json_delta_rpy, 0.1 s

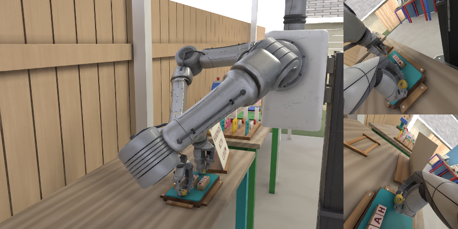R 379 -108 44, 0 -1 -100, -11 -99 1, 21, tips 15 31 134, 26 68 136, 6 68 135, -11 44 65. L 379 102 44, 1 1 -100, 19 98 1, 22, tips 15 -31 134, 25 -70 134, 6 -68 135, -11 -44 65. Base. Camera -24 1091 543, 40 -89 -21, -91 -41 -1

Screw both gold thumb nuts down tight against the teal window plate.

{"right": {"position": {"x": 0.0, "y": -0.4, "z": 0.5}, "rotation": {"roll": 0.2, "pitch": 0.1, "yaw": -12.9}, "grip": 0.07, "ring": {"ring_x": 0.0, "ring_y": 0.5, "ring_z": -1.0}}, "left": {"position": {"x": -0.3, "y": -0.4, "z": -0.4}, "rotation": {"roll": -0.2, "pitch": 0.1, "yaw": -12.7}, "grip": 0.06, "thumb": {"thumb_x": 0.5, "thumb_y": -1.8, "thumb_z": -1.0}, "index": {"index_x": 0.6, "index_y": 1.7, "index_z": 0.4}, "ring": {"ring_x": 0.0, "ring_y": -0.5, "ring_z": -1.0}}}
